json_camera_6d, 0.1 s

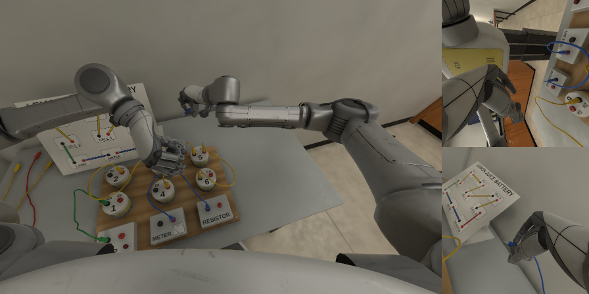R -134 -145 646, -30 40 87, -74 -67 5, 0, tips 18 40 122, 19 61 123, 7 49 68, -11 46 61. L -92 31 410, 74 29 61, -14 -82 56, 12, tips 16 -30 122, 18 -71 124, 7 -47 80, -11 -43 72. Base. Camera 617, 0 -59 -81
{"right": {"position": [-0.134, -0.145, 0.646], "rotation": [-0.603, 0.624, -0.497, -0.739, -0.671, 0.053], "gripper": 0.000, "thumb": [0.018, 0.040, 0.122], "index": [0.019, 0.061, 0.123], "middle": [0.007, 0.049, 0.068], "ring": [-0.011, 0.046, 0.061]}, "left": {"position": [-0.092, 0.031, 0.410], "rotation": [-0.662, 0.494, 0.564, -0.137, -0.819, 0.557], "gripper": 0.012, "thumb": [0.016, -0.030, 0.122], "index": [0.018, -0.071, 0.124], "middle": [0.007, -0.047, 0.080], "ring": [-0.011, -0.043, 0.072]}, "base": [0.000, 0.000, 0.000]}

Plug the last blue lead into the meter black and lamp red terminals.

{"right": {"position": [-0.109, -0.150, 0.618], "rotation": [-0.493, 0.729, -0.475, -0.806, -0.588, -0.065], "gripper": 0.000, "thumb": [0.018, 0.047, 0.120], "index": [0.020, 0.055, 0.120], "middle": [0.007, 0.049, 0.068], "ring": [-0.011, 0.046, 0.061]}, "left": {"position": [-0.077, 0.025, 0.422], "rotation": [-0.662, 0.468, 0.586, -0.118, -0.837, 0.534], "gripper": 0.013, "thumb": [0.017, -0.031, 0.122], "index": [0.018, -0.071, 0.124], "middle": [0.007, -0.047, 0.080], "ring": [-0.011, -0.043, 0.072]}, "base": [0.000, 0.000, 0.000]}
